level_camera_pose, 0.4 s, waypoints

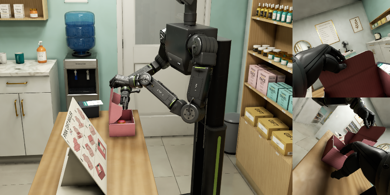R -116 706 1864, -4 87 -49, -5 -49 -87, 66, tips 12 0 104, 20 78 105, 5 80 105, -8 34 55, -18 33 50. L -172 515 1698, -62 68 39, 76 65 8, 0, tips 14 -32 104, 21 -45 105, 5 -42 104, -8 -34 50, -17 -33 45. Base. Camera 768, 0 32 95, 100 -1 0
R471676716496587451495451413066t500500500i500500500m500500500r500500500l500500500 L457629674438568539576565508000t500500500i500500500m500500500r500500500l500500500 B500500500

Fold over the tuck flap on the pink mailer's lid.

R471679716497589455494455411051i500498501m500481500l501500500 L463634675425554538560579507000t501481492i496512495m500508495r500499498l500499498
